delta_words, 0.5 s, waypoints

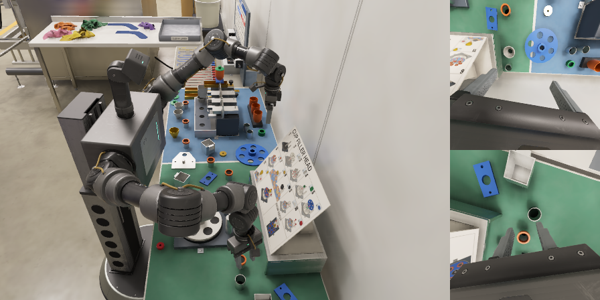R 99 951 557, 9 99 -15, -84 0 -54, 46. L 219 746 1169, 0 100 0, 11 0 99, 110. Base. Camera 1869, 2 64 77, 100 -3 0

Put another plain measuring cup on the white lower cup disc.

R left 11 down 25 near 26 tipaway 7 ccw 1 tipleft 5 open 14 L right 0
